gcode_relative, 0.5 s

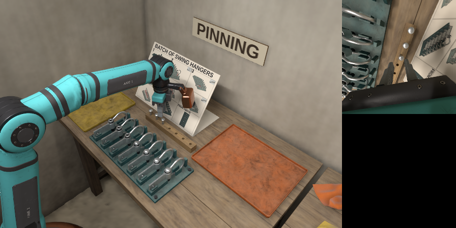R 736 171 108, 0 -1 -100, 76 64 -1, 28. Base. Camera 258 -609 900, 42 62 -66, 83 -56 0

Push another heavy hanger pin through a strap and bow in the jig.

G91 G1 X1.4 Y0.8 Z-11.9 A0.0 B0.2 C-0.2 S28.4
